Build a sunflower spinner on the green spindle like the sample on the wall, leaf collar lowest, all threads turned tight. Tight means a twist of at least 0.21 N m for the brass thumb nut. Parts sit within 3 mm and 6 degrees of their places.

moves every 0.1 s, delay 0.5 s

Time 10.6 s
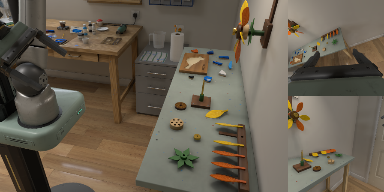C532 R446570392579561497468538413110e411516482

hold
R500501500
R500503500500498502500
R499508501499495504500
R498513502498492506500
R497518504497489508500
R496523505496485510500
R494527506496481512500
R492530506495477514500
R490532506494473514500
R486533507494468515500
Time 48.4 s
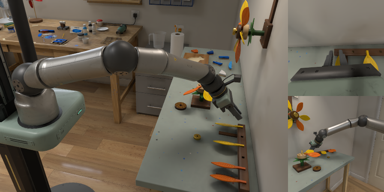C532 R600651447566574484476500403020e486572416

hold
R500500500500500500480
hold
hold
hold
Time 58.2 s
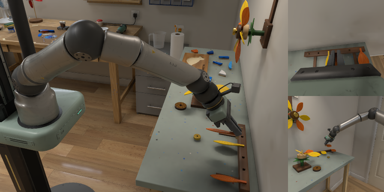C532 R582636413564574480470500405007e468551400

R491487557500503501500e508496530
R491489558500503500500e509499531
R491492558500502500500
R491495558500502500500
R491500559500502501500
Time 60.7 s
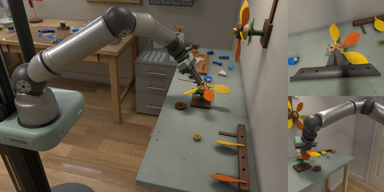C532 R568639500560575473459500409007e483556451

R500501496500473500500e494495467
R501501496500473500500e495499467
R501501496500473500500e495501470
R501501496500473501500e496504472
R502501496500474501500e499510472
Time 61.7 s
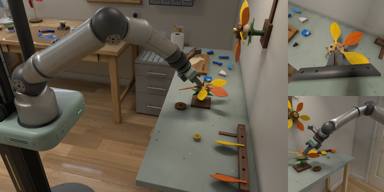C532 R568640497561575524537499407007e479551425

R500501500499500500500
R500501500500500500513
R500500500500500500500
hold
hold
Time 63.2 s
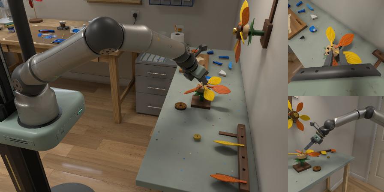C532 R570633490556575535553500415020e476554413

R519519438500523499500e507510501
R519523439500522499500e510516498
R517528442500520499500
R515535451499516500500
R511539463499512500500
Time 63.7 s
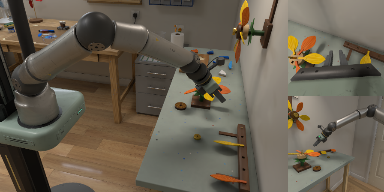C532 R582635454566575511517500401020e472550409

R506530480500507500500
R502515493
R500504500
hold
hold
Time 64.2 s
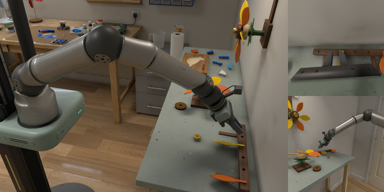C532 R592649422566574485478500402020e478560409

hold
R500501500500500500480
hold
R500500500
hold
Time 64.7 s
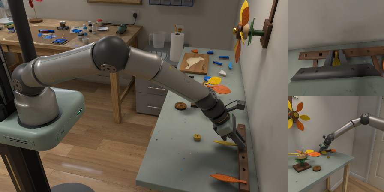C532 R593658417565574481472500404020e481566409

R500491501
R500474500e492488497
R497462509e489480500
R492459525500501500500e490473510
R488463541500502500500e492472519
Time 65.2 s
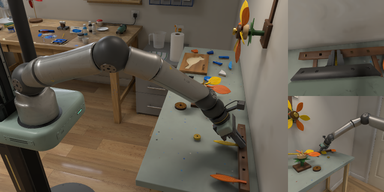C532 R593658417565574481472500404007e481566409

R486468549500502500500e493474524
R484473552500503501500e495478526
R484475554500503501500e496481527
R483477555500503501500e497485528
R483479555500503500500e498488528
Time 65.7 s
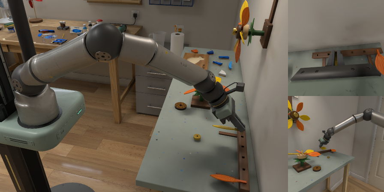C532 R591641425565574481471500404007e477558410

R483481556500503500500
R483484557500504501500
R483488558500504501500
R483493558500503500500
R483504556500502500500e507507531
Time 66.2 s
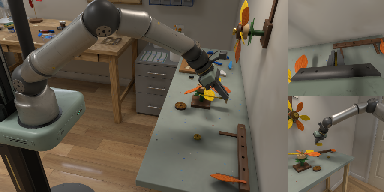C532 R582627454563574478466500406007e474546424

R484518553500502501500e512515530
R488529541500502501500e513518527
R493533523e511517518
R498525508501501500500
R500512501
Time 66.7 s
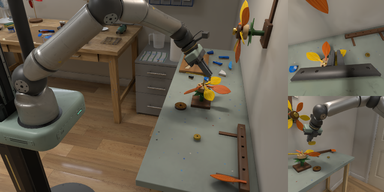C532 R572620486561574474461500408007e474542442

hold
hold
hold
R500502500
R500505500
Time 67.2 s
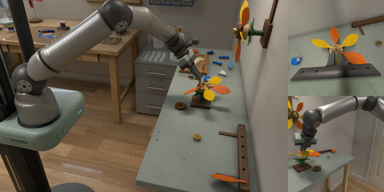C532 R567634501560575472458500409007e480551454

R500508500500499500500
R500509500
R500510500
R500510500500499500500
R499507499500493500500
R499502498500487500500
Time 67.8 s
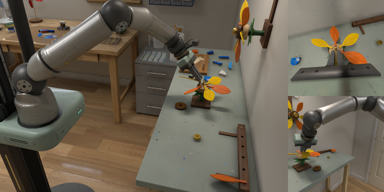C532 R567635500560575472458500409007e480551454

R500500496500480500500
R500500496500475500500e493489471
R500500495500474500500e493491468
R500500496500473500500e494493469
R501500496500473499500e494495470
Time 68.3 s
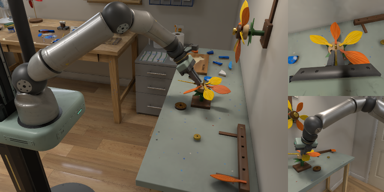C532 R567640500561575475463500407007e481552453

R501500496501473500500e495499471
R501500496501473501500e497503472
R502500496500474500500e500509470
R502500497500478499500
R502500497500483500500
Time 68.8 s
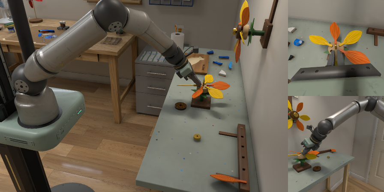C532 R567640498566575504507500400007e478547439

R501500498500490500500
hold
R500500501
hold
hold
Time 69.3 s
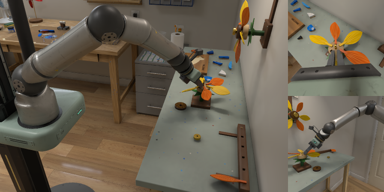C532 R567640496557575534552500414007e477550423

R500500500500500500513
hold
hold
hold
R500498499
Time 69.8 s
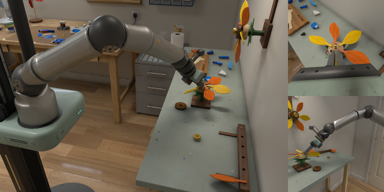C532 R568640496553575539559500419007e478554417

R500490495500501500500
R501483488500502500500
R503486471500505500500
R506494454500507500500
R507498446500509500500
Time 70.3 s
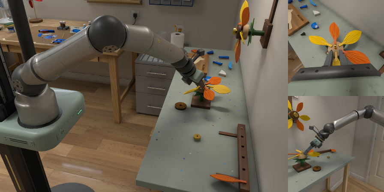C532 R568640496553575539559500419020e478554417

R506502445500510500500
R506504446500512499500
R507505446500513499500
R507506446500513500500e491495491
R507507444500514500500e493497492
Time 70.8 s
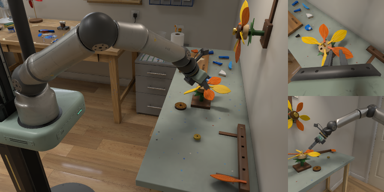C532 R570634480557575534552500415020e473551411

R506508445500514500500
R506508446500514500500
R506508445500515500500
R506509445500515499500
R506509446499514499500
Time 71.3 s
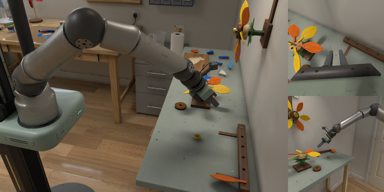C532 R574637450563575520530500405020e467547405

R506510446499514500500e502509492
R506511446500513500500
R506513446500512500500
R506514447500511500500
R506516449500510500500
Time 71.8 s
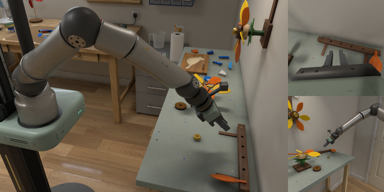C532 R577642420567574503503500400020e465546403

R505520453500509499500
R505523461499507499500
R503518478
R501511493500501500500
hold
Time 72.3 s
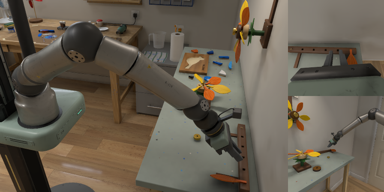C532 R580649390566574487480500402020e467553397

hold
hold
hold
R500500500500500500480
hold
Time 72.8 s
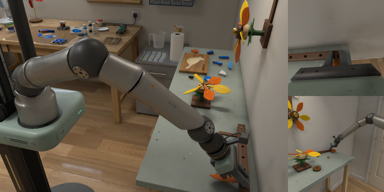C532 R582658377565574482472500404020e470562393

hold
hold
R500498500
R500484500
R499468503
R498463518e488478504
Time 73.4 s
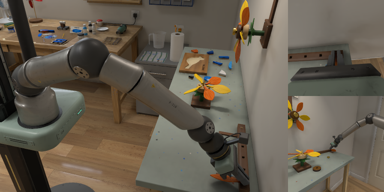C532 R582658377565574481472500404007e470562393

R497466534500501500500e493473516
R496472547
R494477553500502501500
R494480555500502501500
R494481556500502500500
R494483556500502500500e499483528
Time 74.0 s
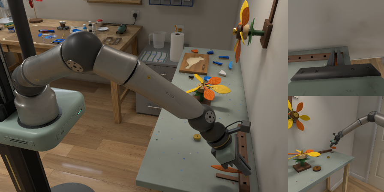C532 R582646380565574481472500404007e466556393

R494484557500502501500
R494484556500502501500
R494485557500502500500
R494486557501503500500
R494488558501503501500
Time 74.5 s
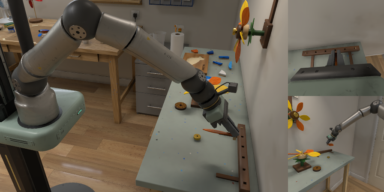C532 R578633408564574479469500405007e465541410

R494489558500502501500e506500525
R495491558500502500500e507502525
R494493558500502500500e508504527
R494495558500502500500e509506529
R494499558500502500500e511509530
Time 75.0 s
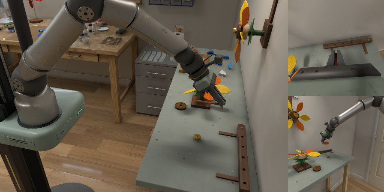C532 R575625440563574477465500406007e465535426

R494505558500502500500e513513532
R494515555500502500500e515518532
R495525549
R497529533500501500500
R498528516
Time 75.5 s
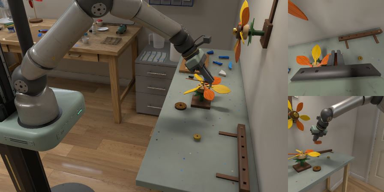C532 R571620472562575474461500408007e469536440

R500518505
R500506501
hold
hold
R500503500500499500500
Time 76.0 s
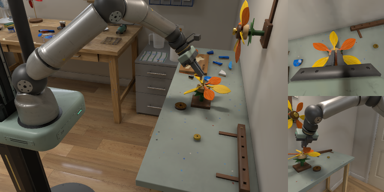C532 R568629499560575472458500409007e476546457

R500506500
R500508499500499500500
R500508500
R500509500
R500510500
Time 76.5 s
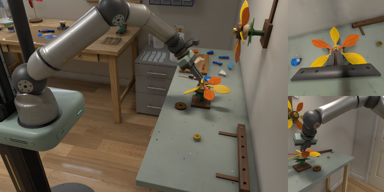C532 R568634500560575472458500409007e477548458

R500507500
R500502500
hold
hold
R500500500500500500513
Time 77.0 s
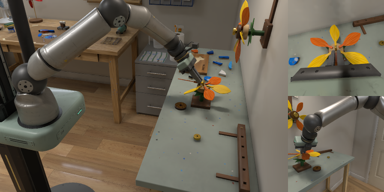C532 R568638500561575473459500409007e478550459

hold
hold
hold
R499495500
R498485500500499500500
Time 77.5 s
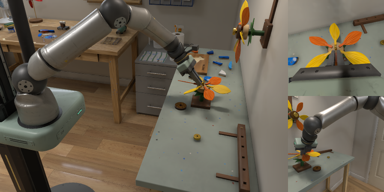C532 R568640500561575473459500409007e479550459

R490479496500496500500
R475480491500492501500
R464487486500489501500e474467476
R460498485500487501500e474469476
R460510485500486501500e477475481
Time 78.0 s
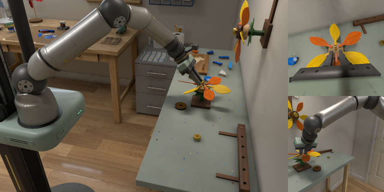C532 R568638500561575473460500409020e479550459

R462520487500485501500
R468528489500485501500
R475535491501487501500
R483537495501489501500
R491532497500492501500
